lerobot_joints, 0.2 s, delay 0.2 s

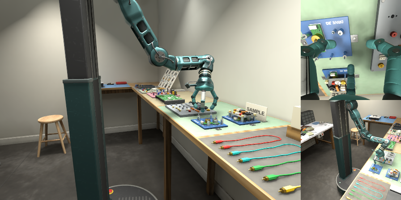R joints -7 23 68 -36 -110 -66, 477 -12 52, 0 0 -100, 41 91 0, 74, tips 0 -44 151, 39 23 151, -39 23 151. Torso joints 811. Base. Camera 154 -867 277, 5 98 -20, 100 -6 -2
{"j1.pos": -6.9, "j2.pos": 23.1, "j3.pos": 68.3, "j4.pos": -35.9, "j5.pos": -110.4, "j6.pos": -65.9, "grip.pos": 50, "thumb_x.pos": 0.0, "thumb_y.pos": -44.3, "thumb_z.pos": 150.7, "index_x.pos": 39.4, "index_y.pos": 22.7, "index_z.pos": 150.9, "middle_x.pos": -39.5, "middle_y.pos": 22.8, "middle_z.pos": 150.8, "t1.pos": 811.0, "forward.pos": 0.0, "left.pos": 0.0, "turn_left.pos": 0.0}

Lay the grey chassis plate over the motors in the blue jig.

{"j1.pos": -18.3, "j2.pos": 22.2, "j3.pos": 70.7, "j4.pos": -38.8, "j5.pos": -102.7, "j6.pos": -79.0, "grip.pos": 75, "thumb_x.pos": 0.0, "thumb_y.pos": -64.2, "thumb_z.pos": 153.1, "index_x.pos": 55.7, "index_y.pos": 32.2, "index_z.pos": 152.4, "middle_x.pos": -55.7, "middle_y.pos": 32.2, "middle_z.pos": 152.2, "t1.pos": 811.0, "forward.pos": 0.0, "left.pos": 0.0, "turn_left.pos": 0.0}
